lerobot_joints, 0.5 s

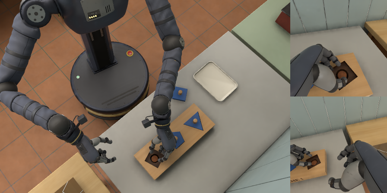R joints 39 49 -34 102 59 -51 62, 622 -202 143, 16 69 -71, 97 -23 0, 32, tips 15 14 124, 15 79 126, 6 44 74, -10 40 66, -22 39 60. L joints 51 4 -46 69 18 -58 75, 706 -50 61, 17 -55 -82, -95 -30 0, 18, tips 15 -24 124, 15 -70 125, 7 -43 73, -10 -40 64, -22 -40 58. Torso joints 652. Base. Camera 873 -189 1254, -32 17 -93, 47 89 0
{"right_j1.pos": 39.4, "right_j2.pos": 49.4, "right_j3.pos": -34.5, "right_j4.pos": 101.8, "right_j5.pos": 58.9, "right_j6.pos": -51.3, "right_j7.pos": 61.9, "right_grip.pos": 34, "right_thumb_x.pos": 14.9, "right_thumb_y.pos": 14.0, "right_thumb_z.pos": 124.2, "right_index_x.pos": 15.4, "right_index_y.pos": 79.1, "right_index_z.pos": 125.6, "right_middle_x.pos": 5.9, "right_middle_y.pos": 43.7, "right_middle_z.pos": 74.1, "right_ring_x.pos": -9.8, "right_ring_y.pos": 40.1, "right_ring_z.pos": 65.9, "right_little_x.pos": -21.6, "right_little_y.pos": 39.2, "right_little_z.pos": 59.5, "left_j1.pos": 50.6, "left_j2.pos": 3.9, "left_j3.pos": -46.3, "left_j4.pos": 68.8, "left_j5.pos": 18.2, "left_j6.pos": -58.2, "left_j7.pos": 74.6, "left_grip.pos": 19, "left_thumb_x.pos": 15.1, "left_thumb_y.pos": -23.8, "left_thumb_z.pos": 124.2, "left_index_x.pos": 15.1, "left_index_y.pos": -70.2, "left_index_z.pos": 125.3, "left_middle_x.pos": 6.6, "left_middle_y.pos": -43.1, "left_middle_z.pos": 73.1, "left_ring_x.pos": -9.6, "left_ring_y.pos": -39.5, "left_ring_z.pos": 64.5, "left_little_x.pos": -21.6, "left_little_y.pos": -40.0, "left_little_z.pos": 57.9, "t1.pos": 651.8, "forward.pos": 0.0, "left.pos": 0.0, "turn_left.pos": 0.0}

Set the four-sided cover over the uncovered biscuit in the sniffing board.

{"right_j1.pos": 39.4, "right_j2.pos": 49.4, "right_j3.pos": -34.5, "right_j4.pos": 101.8, "right_j5.pos": 58.9, "right_j6.pos": -51.3, "right_j7.pos": 61.9, "right_grip.pos": 33, "right_thumb_x.pos": 15.0, "right_thumb_y.pos": 13.7, "right_thumb_z.pos": 124.2, "right_index_x.pos": 15.4, "right_index_y.pos": 79.1, "right_index_z.pos": 125.6, "right_middle_x.pos": 6.0, "right_middle_y.pos": 43.7, "right_middle_z.pos": 74.2, "right_ring_x.pos": -9.9, "right_ring_y.pos": 40.1, "right_ring_z.pos": 66.0, "right_little_x.pos": -21.5, "right_little_y.pos": 38.8, "right_little_z.pos": 59.1, "left_j1.pos": 40.0, "left_j2.pos": 19.6, "left_j3.pos": -42.3, "left_j4.pos": 97.9, "left_j5.pos": 18.2, "left_j6.pos": -68.8, "left_j7.pos": 81.6, "left_grip.pos": 19, "left_thumb_x.pos": 15.2, "left_thumb_y.pos": -23.6, "left_thumb_z.pos": 124.2, "left_index_x.pos": 15.0, "left_index_y.pos": -69.1, "left_index_z.pos": 125.3, "left_middle_x.pos": 6.6, "left_middle_y.pos": -44.0, "left_middle_z.pos": 74.3, "left_ring_x.pos": -9.6, "left_ring_y.pos": -40.0, "left_ring_z.pos": 65.8, "left_little_x.pos": -21.1, "left_little_y.pos": -39.6, "left_little_z.pos": 59.1, "t1.pos": 651.4, "forward.pos": 0.1, "left.pos": 0.0, "turn_left.pos": 0.0}
